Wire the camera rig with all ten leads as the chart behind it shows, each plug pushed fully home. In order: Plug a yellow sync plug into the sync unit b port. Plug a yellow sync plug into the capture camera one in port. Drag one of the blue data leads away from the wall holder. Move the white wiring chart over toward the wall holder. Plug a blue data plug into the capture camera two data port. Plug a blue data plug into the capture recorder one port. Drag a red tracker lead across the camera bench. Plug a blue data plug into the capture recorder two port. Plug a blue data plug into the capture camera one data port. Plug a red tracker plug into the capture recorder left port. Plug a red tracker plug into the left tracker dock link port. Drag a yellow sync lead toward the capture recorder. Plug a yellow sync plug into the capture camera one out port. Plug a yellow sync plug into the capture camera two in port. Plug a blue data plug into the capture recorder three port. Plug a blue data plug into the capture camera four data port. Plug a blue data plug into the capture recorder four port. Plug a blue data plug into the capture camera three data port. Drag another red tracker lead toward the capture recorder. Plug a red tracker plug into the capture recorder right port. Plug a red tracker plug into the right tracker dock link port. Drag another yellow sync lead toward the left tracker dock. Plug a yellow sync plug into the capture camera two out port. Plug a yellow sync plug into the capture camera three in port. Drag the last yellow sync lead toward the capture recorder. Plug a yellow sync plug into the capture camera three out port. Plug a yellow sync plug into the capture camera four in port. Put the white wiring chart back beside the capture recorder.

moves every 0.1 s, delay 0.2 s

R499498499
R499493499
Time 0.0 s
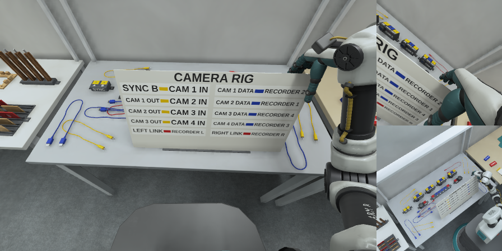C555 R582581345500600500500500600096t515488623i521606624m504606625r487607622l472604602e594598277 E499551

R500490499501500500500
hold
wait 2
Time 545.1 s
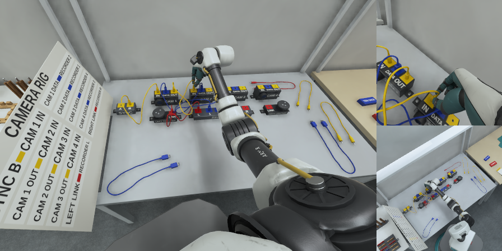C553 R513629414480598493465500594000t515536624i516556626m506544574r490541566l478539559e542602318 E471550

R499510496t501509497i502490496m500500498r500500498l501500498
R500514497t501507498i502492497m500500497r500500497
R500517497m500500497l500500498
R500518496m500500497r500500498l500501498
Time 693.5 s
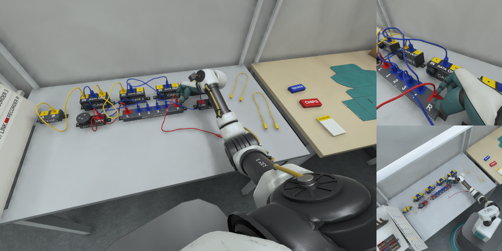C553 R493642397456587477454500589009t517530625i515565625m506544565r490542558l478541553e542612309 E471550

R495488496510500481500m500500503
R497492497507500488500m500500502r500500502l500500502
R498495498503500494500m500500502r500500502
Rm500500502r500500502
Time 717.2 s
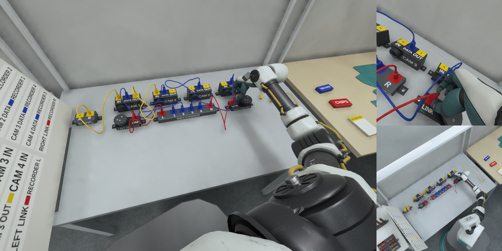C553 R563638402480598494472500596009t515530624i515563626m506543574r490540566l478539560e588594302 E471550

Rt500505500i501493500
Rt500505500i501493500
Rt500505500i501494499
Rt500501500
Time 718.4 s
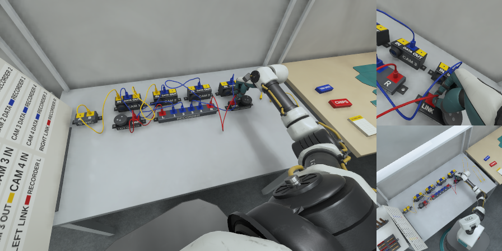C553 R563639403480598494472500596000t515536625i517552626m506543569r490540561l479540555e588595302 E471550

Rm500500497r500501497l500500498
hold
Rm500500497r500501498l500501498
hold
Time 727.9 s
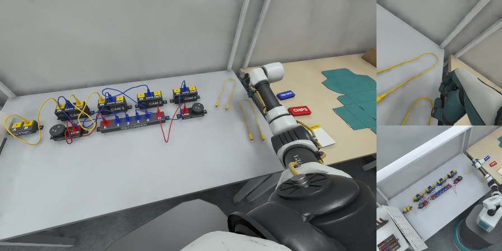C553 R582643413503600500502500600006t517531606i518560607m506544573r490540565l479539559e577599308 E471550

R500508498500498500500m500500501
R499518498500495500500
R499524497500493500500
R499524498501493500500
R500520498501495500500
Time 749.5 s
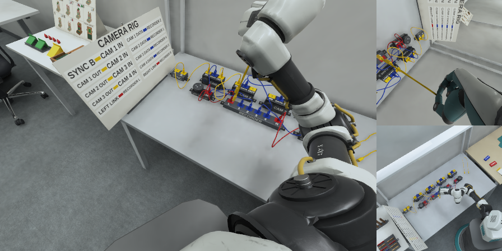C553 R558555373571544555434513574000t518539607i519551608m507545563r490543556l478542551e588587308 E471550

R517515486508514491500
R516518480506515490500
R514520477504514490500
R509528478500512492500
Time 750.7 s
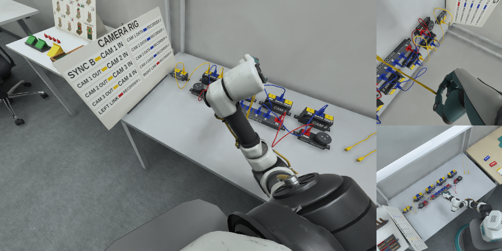C553 R559584365584539538450523584000t518539607i520551608m507545563r490543556l478542551e561619294 E471550

R464528511487488513500
R465531510486489512500
R468532509485490511500
R471533508486491511500
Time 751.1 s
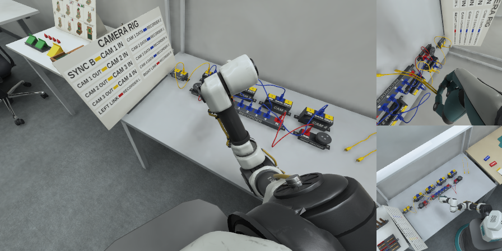C553 R547594369570557543435526572000t518539607i520551608m507545563r490543556l478542551e556620295 E471550

R473532507487492510500
R473533508489492511500
R472535508490492511500
R473537508491492511500
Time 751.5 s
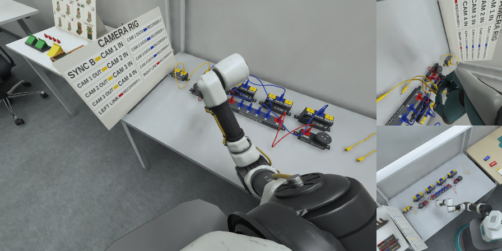C553 R534610373554575537423528557000t518539607i520551608m507545563r490543556l478542551e553620296 E471550

R474538507491493511500
R477538507493494511500
R479537506494495511500
R480538506495496512500
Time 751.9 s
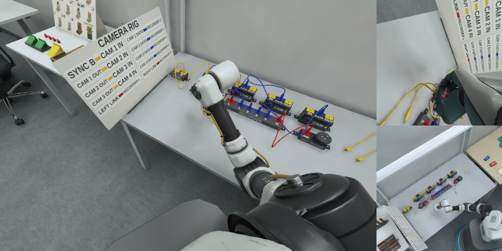C553 R523625377539586532414522546000t518539607i520551608m507545563r490543556l478542551e552621294 E471550

R479539506496496513500
R481538505497497512500
R484534504497498511500
R488528503498499509500
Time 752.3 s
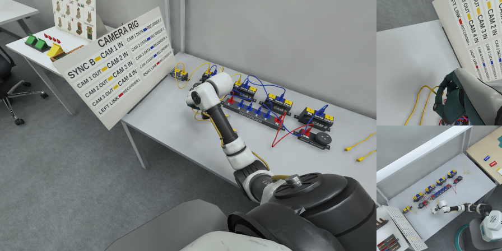C553 R514641380523593527409511540000t518539607i520551608m507545563r490543556l478542551e552623291 E471550

R491524502498500507500
R493518501499500505500
R495513501500500504500
R497507501500500502500
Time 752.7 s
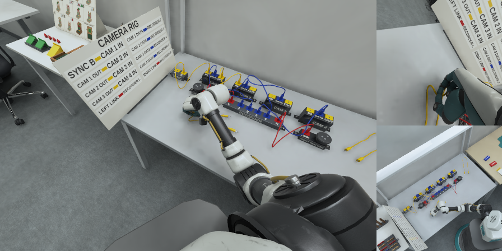C553 R510651381513596525408503538000t518539607i520551608m507545563r490543556l478542551e552623290 E471550

hold
hold
hold
hold
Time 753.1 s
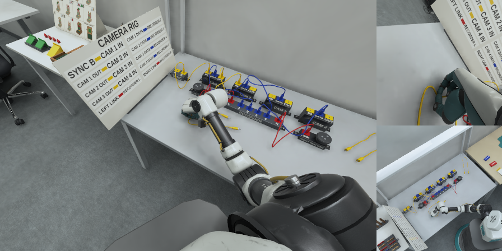C553 R509655382510597524408500539000t518539607i520551608m507545563r490543556l478542551e551624290 E471550

hold
hold
R500498499
hold
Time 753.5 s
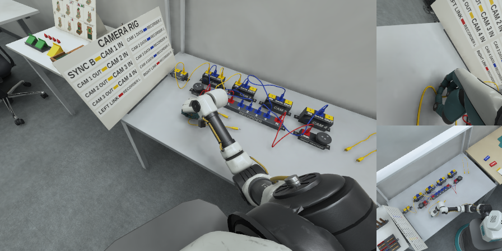C553 R509655382510597524408500539000t518539607i520551608m507545563r490543556l478542551e552624290 E471550

hold
R500498499t502516489i503486489r500500501
Rt501507494i501496495m500499505r500498503l501498502
Rt500496498i499508499m500501507r500497505l500499505
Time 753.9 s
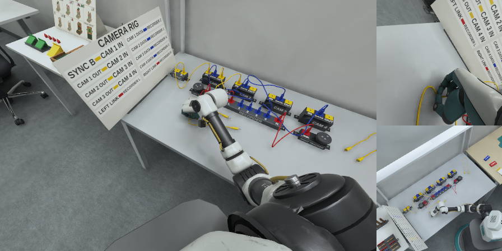C553 R509655382510597524408500539000t518539607i519551608m507545563r490543556l478542551e552624290 E471550

Rt499492500i498512500m500499509r500498509l500499505
Rt500490501i498512501m500498505l500499503
Rt500495501i499506501m500499504r500500504l500500502
Ri500501500l500500502
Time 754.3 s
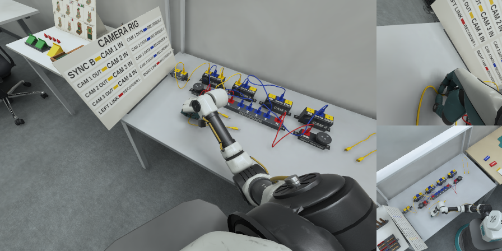C553 R509655382510597524408500539004t518534606i518561607m507544572r490540563l478540556e552624290 E471550

hold
Ri500499500
R500497499l501500501
R500492499
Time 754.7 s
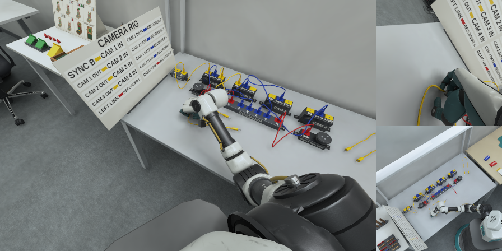C553 R509655382510597524408500539008t518531606i518564608m507543574r490540566l478540558e552624290 E471550

R500485499
R499477499l500499501
R499469499
R499471499
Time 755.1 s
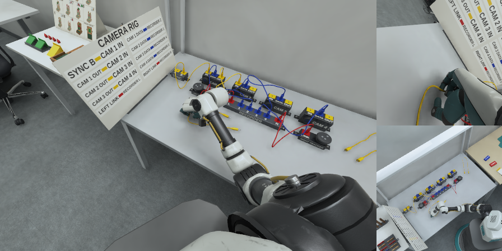C553 R509652382510597524408500539008t518531606i518563608m507543574r490540566l479540559e552623291 E471550

R500482499
hold
hold
hold
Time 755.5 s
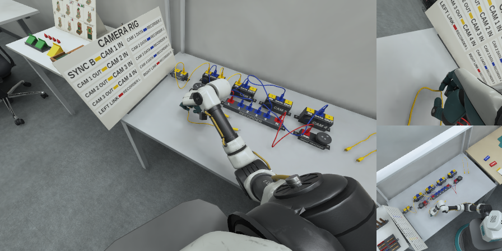C553 R509644382510597524408500539008t518531606i518563608m507543574r490540566l479539560e553622293 E471550

R502492499500506501500t500496500i500503500
R506486499500512501500
R512478499500520502500
R516473500500525503500
R519467501499531503500
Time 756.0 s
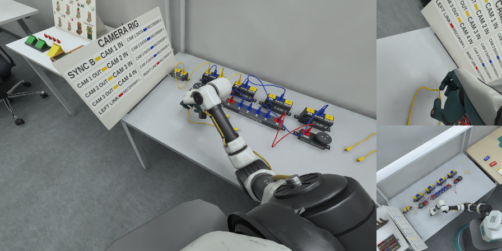C553 R510641382511597523411499545012t518528606i518566608m507543574r490540566l479539560e554622293 E471550

R520465501499533503500
R522467501499534503500
R525473501500534503500
R530480501500534503500
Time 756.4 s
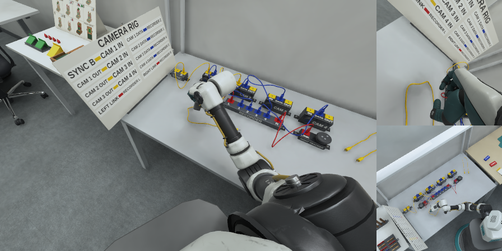C553 R518629382515598516438497578013t518527606i518566608m507543574r490540566l479539560e555621293 E471550

R534488501499534503500
R537495502499534503500
R537502502499534503500
R534511502500534503500
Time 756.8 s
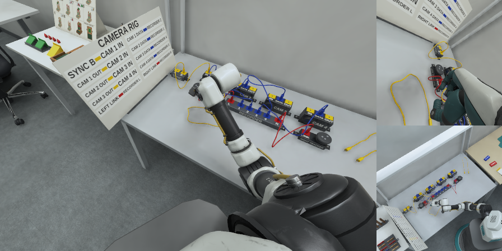C553 R530623382516598508478495598013t518527606i518566608m507543574r490540566l479539560e558619295 E471550

R530518501500535503500
R526526500499535503500
R523529500499534503500
R521530500499531503500
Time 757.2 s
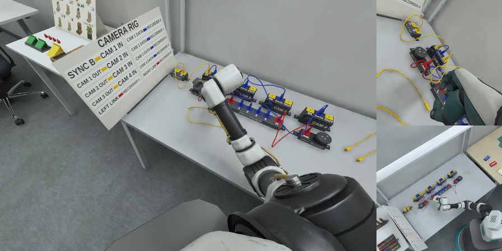C553 R543628383513599501524496597013t518527606i518566608m507543574r490540566l479539560e558620294 E471550

R519526501500528502500
R515520500500523502500
R510514500500517501500
R505507499500509501500
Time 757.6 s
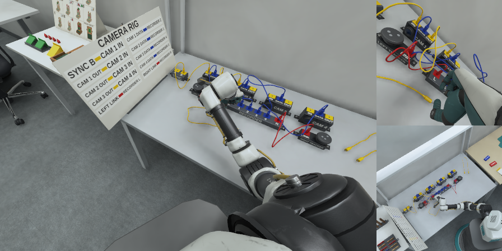C553 R551639383508600495560499580013t518527606i518566608m507543574r490540566l479539560e555620294 E471550

hold
hold
hold
R500508498500495500500
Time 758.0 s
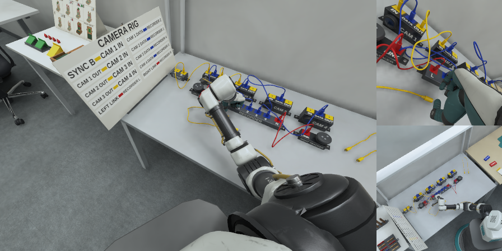C553 R553643383506600494569500572013t518527606i518566608m507543574r490540566l479539560e555620295 E471550

R500518497500491500500
R500526496500488500500
R499525497500488500500
R499521497
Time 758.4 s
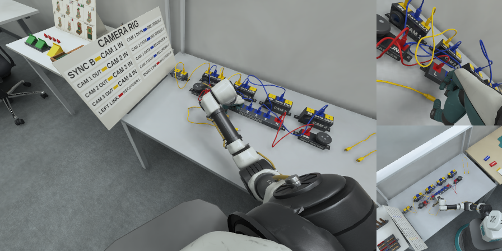C553 R553647383507600494563500577013t518527606i518566608m507543574r490540566l479539560e556621293 E471550

R499515498
R499507499501499500500
hold
hold
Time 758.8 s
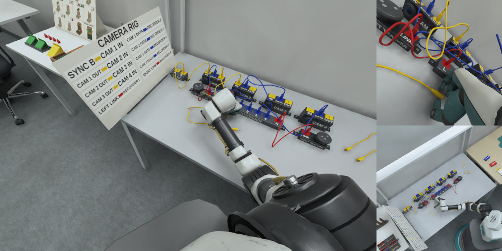C553 R553655383508600495556500583013t518527606i518566608m507543574r490540566l479539560e558623288 E471550

hold
Rt499505500i500496500
Ri500495500
Rt500504500
Rt501502500i501495500
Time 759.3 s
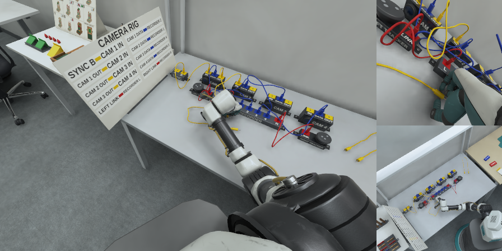C553 R553656383508600496556499583009t517529606i518564608m507543574r490540566l479539560e558623288 E471550

Rt501502500i501495500
Rt500502500i501495500
Rt499503500i500495500
Rt500501499i500499499
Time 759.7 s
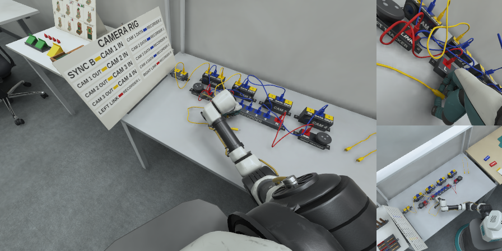C553 R553656383508600496556499583003t518533606i519558608m507543574r490540566l479539560e558623288 E471550

Rt501504497i501496497m500500498r500500498l500501498
R500499499t501508495i501493495m500500497r500500497l501500497
Rm500500497r500500497l501501497
Rt501508497i502491496m500500497r500500497l501501497
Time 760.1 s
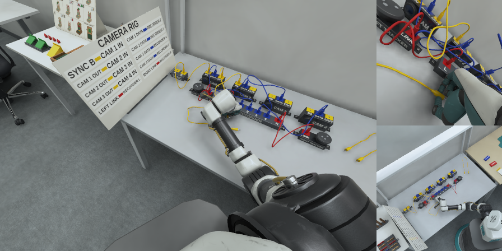C553 R553656382507600495556500583001t518534606i519556607m507543573r490540565l478539558e558623288 E471550

Rm500500497r500500497
Rm500500497r500500497l500500498
Rm500500497r500500497l500500498
hold
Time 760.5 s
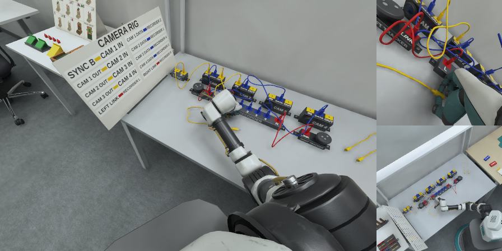C553 R553656383507600495556500583000t518535606i520556608m507544569r490540561l479540555e558623288 E471550

R499498499t501508496m500500497r500501498l500501498
R499496499
R499493499
R500490499m500501498r499501499l500501499
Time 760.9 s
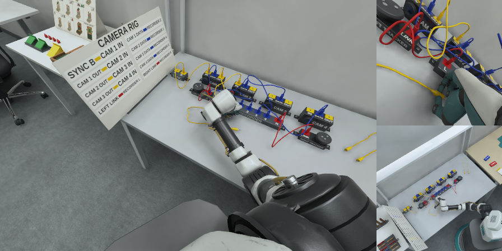C553 R553656382507600495556500583000t518535606i520556608m507544565r490541558l479541552e558623288 E471550

R500488499
R500487499
R499487499r500501499
R499490499
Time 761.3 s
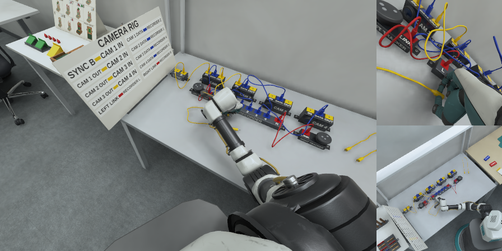C553 R553652382507600495556500583000t518535606i520556608m507545563r490542557l478542551e559622289 E471550

hold
hold
hold
R495499495500498500500
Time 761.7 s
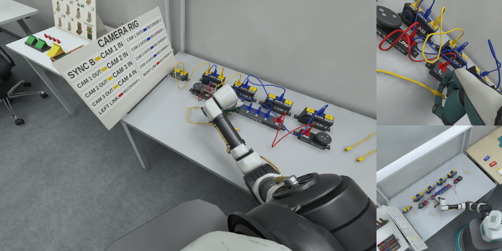C553 R553650382507600495556500583000t518535606i520556608m507545563r490542556l478542551e559622289 E471550

R490500490500495500500
R488503487500490500500
R490506488500487500500
R493509490500487500500
R495510492500489500500
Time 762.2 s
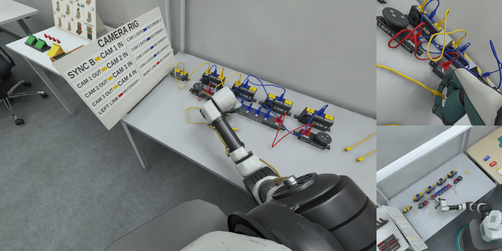C553 R549651379508600496549500587000t518535606i520556608m507545563r490542556l478542551e560624285 E471550

R497506495
R498503497
hold
hold
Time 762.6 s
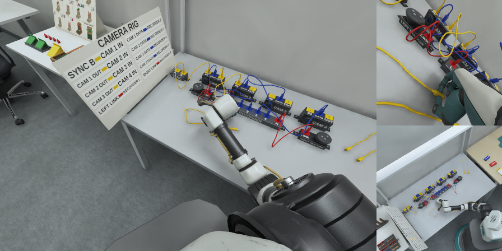C553 R548655377508600497537500593000t518535606i520556608m507545563r490542556l478542551e562624282 E471550

hold
Rt501504498i500495497
Rt501500500i500499500
Rt500498500i500502500
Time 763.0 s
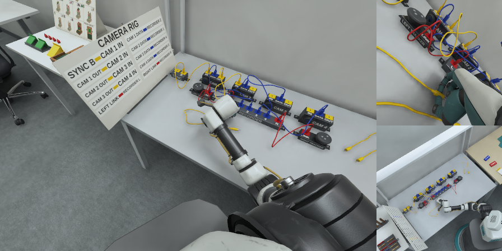C553 R548655377508600497538500593000t518535606i520556608m507545563r490542556l478542551e562624282 E471550

Rt499496500i500504499
Rt498489500i499512499m500499503r500499502l500499501
Rt498487500i498514499m500500506r500497503l501498505
Rt499493500i498510500m500499507r500499506l500499503
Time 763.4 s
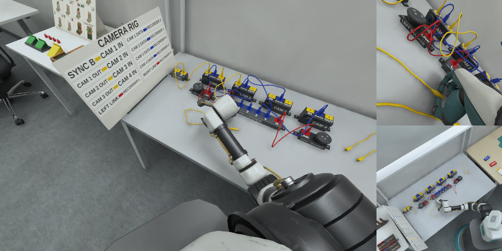C553 R548655377508600497538500593006t518531606i519560607m507545563r490542556l478542551e562624282 E471550

Rt500499500i498503500m499500506r500499504l501498503
Rm499500505l501498503
R499497499m500500503r500500502
R499492499m500500502r500500502l500500502
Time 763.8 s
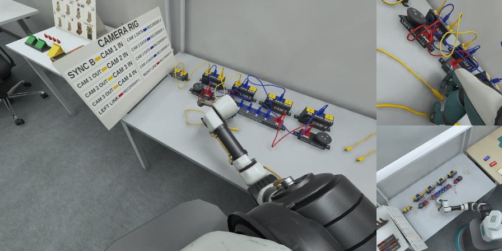C553 R548655377508600497538500593020t517522606i517571607m506544571r490540562l479539556e562624282 E471550

R499485500r500500502
R500476500r500500502l500500501
R500469499r500500502l500500501
R500471499l500500501
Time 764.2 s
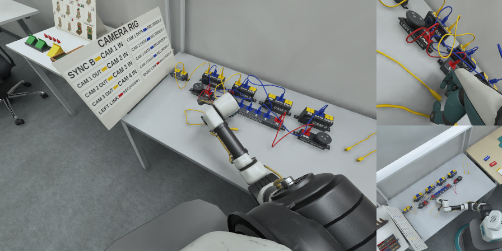C553 R548651377508600497538500593020t517523606i517571607m506544574r490540565l479539558e563624283 E471550

R499483499
hold
hold
hold
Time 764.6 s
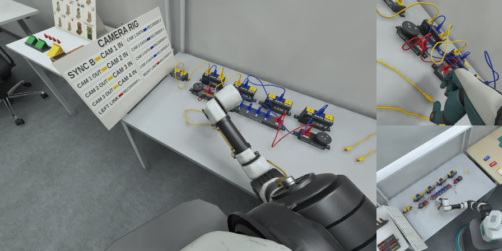C553 R548644377508600497538500593020t517523606i517571607m506544574r490540566l478539559e564622286 E471550

Rt500499501i500501502
Rt501495509i499508511
Rt502482517i498521517
Rt499472515i499527513
Rt500473507i500520505
Rt498484501i501512499
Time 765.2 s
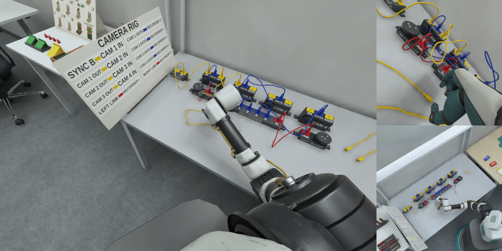C553 R548644377508600497538500593040t518511620i515588623m506544574r490540566l478539559e564622286 E471550

Rt498493499
hold
hold
R498493500498501495500t499511501i499489501
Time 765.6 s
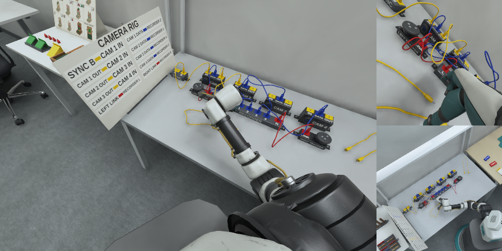C553 R548644377508600497538500593071t515488623i516605624m506544574r490540566l478539559e564622286 E471550

R496488501496502490500t500516501
R491487503493504483500t500514501i500486501
R489491504490505478500t500512500i500487500
R487494504489506476500t500513500i500488500
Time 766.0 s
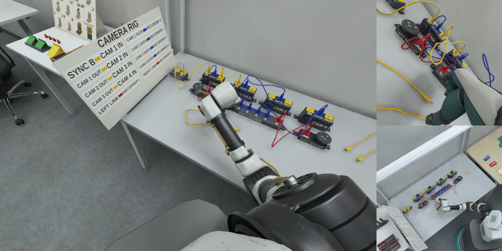C553 R547641378516598493539500592053t515501624i515594625m506544574r490540566l478539559e559623288 E471550

R488495503489505476500t500512500i500489500
R490496502491504480500t500511500i500488500
R493496501493503484500t500509500i500488500
Rt500509500
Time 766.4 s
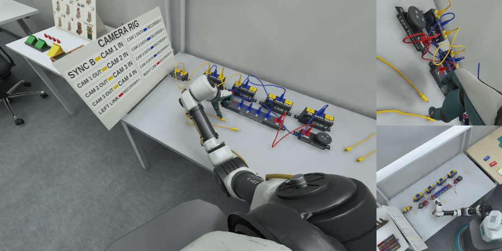C553 R544639379546585476546500589028t515517625i515577626m506544574r490540566l478539559e533621296 E471550

Rt500504500i500494500
R500498499500500499500t500504500
Rt500502499i500497499
Rt501508498i501491498m500500499r500501499l501501499
